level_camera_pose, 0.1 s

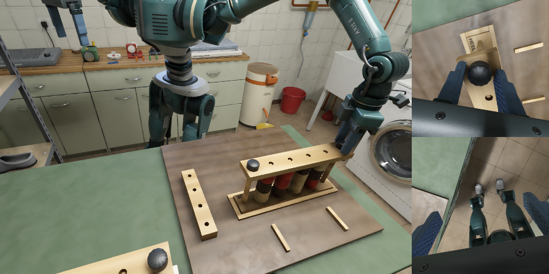R -359 161 635, 0 100 0, -80 0 60, 110. L 387 358 451, 0 100 0, -18 0 -98, 39. Base. Camera 544, 3 61 79, 100 -4 0
R410540409500600500420500560110 L597590363500600500482500402039 B500500500

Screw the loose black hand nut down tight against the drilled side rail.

L597590363500600500524500403039
